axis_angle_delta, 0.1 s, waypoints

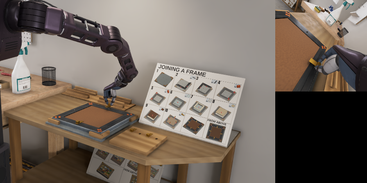R 519 -277 51, 0 0 -100, 25 97 0, 4, tips 13 28 104, 14 50 105, 6 38 53, -8 35 47, -18 35 42. Base. Camera -907 -792 585, 92 24 -29, 27 -96 6

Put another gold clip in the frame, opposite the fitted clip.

position: 0.0 0.1 0.0; rotation: 0.02 -0.72 -0.69 0.2; gripper: 0.0; thumb: 0.1 1.0 -0.3; index: 0.1 -1.0 -0.4; middle: 0.0 -0.1 0.1; ring: 0.0 0.0 0.0; little: 0.1 -0.1 0.1
base: 0.0 0.0 0.0
